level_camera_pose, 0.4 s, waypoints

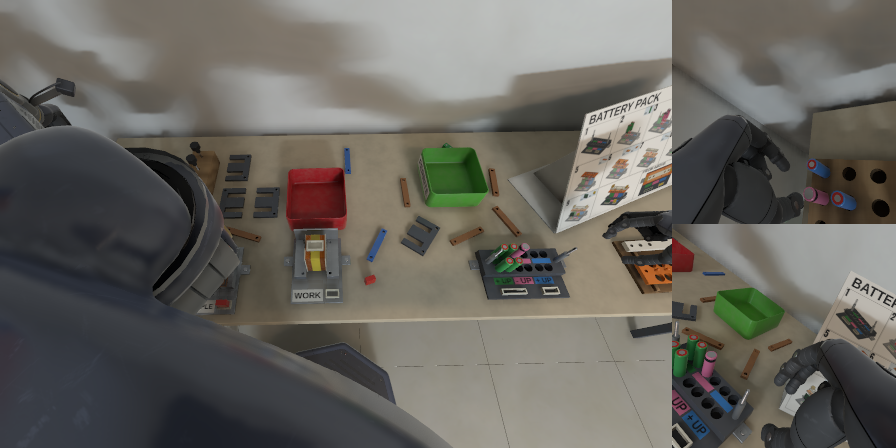R 574 534 250, -32 94 11, -36 -23 90, 40, tips 15 19 125, 24 74 126, 6 74 125, -10 40 66, -21 39 60. L -635 530 527, 1 100 0, 56 -1 -83, 13, tips 15 -27 124, 15 -67 125, 6 -43 74, -10 -40 66, -21 -39 60. Base. Head 34 60. Camera 1527, 0 87 49, 100 0 0
R643633313468594511464477590040t500500500i500500500m500500500r500500500l500500500 L341633382501600500556499417013t500500500i500500500m500500500r500500500l500500500 B500500500 E500500

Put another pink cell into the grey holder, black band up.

R644634313469594511464477590040l501500500 L338645381500600500556500417012r500501499 E504498
